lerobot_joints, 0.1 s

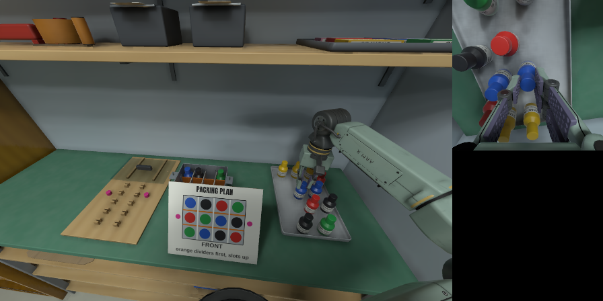R joints 79 101 -80 100 -77 98 -146, 668 -234 85, 0 0 -100, 20 98 0, 22. Torso joints 602. Base. Camera 243 9 527, 80 9 -60, 11 -99 0
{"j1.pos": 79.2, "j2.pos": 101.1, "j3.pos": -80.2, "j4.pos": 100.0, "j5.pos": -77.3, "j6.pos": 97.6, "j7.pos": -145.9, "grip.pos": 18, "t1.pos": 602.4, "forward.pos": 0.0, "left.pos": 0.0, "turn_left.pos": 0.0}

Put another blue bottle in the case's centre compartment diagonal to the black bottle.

{"j1.pos": 79.1, "j2.pos": 101.6, "j3.pos": -79.7, "j4.pos": 99.7, "j5.pos": -76.7, "j6.pos": 98.1, "j7.pos": -145.9, "grip.pos": 14, "t1.pos": 602.5, "forward.pos": 0.0, "left.pos": 0.2, "turn_left.pos": 0.0}
